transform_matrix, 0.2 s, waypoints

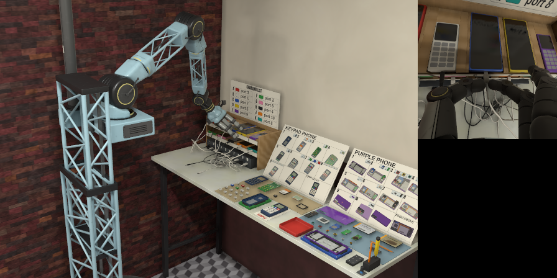R 830 199 177, 61 -14 -78, -4 -99 15, 4, tips 0 -16 158, 30 94 176, 0 11 162, -30 93 177. Camera -784 -1840 1063, 55 76 -34, 81 -58 1
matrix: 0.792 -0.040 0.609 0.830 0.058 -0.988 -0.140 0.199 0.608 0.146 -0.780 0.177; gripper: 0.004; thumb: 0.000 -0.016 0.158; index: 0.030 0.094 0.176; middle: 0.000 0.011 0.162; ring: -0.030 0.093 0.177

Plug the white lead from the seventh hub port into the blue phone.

matrix: 0.792 -0.040 0.609 0.831 0.058 -0.988 -0.140 0.199 0.608 0.146 -0.781 0.177; gripper: 0.001; thumb: 0.000 -0.011 0.155; middle: 0.000 0.000 0.154; ring: -0.030 0.094 0.177
